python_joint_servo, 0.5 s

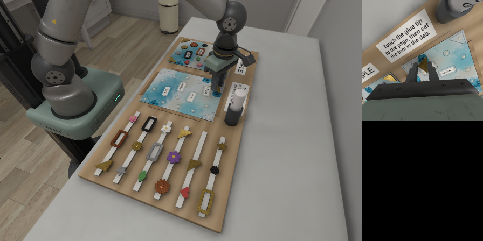R joints -46 31 -36 95 20 60 31, 538 181 57, 0 0 -100, -45 -89 0, 25. Torso joints 370. Camera 592 -349 503, -21 59 -78, 94 34 1
arm.servo_j([-0.807, 0.544, -0.627, 1.667, 0.355, 1.048, 0.535])
arm.gripper.move(0.025)
torso.move(0.370)

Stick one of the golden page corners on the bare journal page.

arm.servo_j([-0.900, 0.643, -0.683, 1.566, 0.439, 1.090, 0.896])
arm.gripper.move(0.019)
